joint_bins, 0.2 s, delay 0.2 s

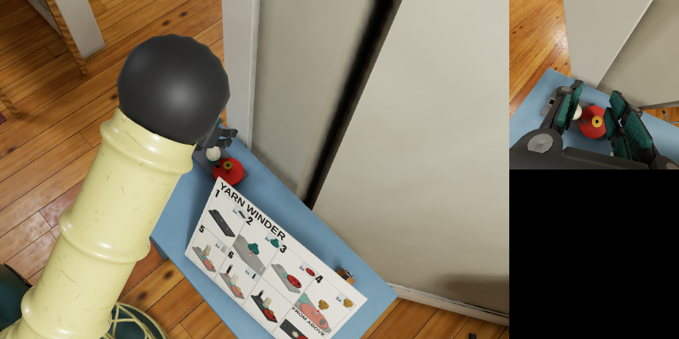R joints 132 1 24 117 52 33 136, 751 -32 185, 60 -2 -80, -2 -100 0, 45. Torso joints 725. Camera 298 -434 1167, 38 24 -89, 59 -80 4

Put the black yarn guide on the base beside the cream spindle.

138 129 119 130 155 127 127 103 127
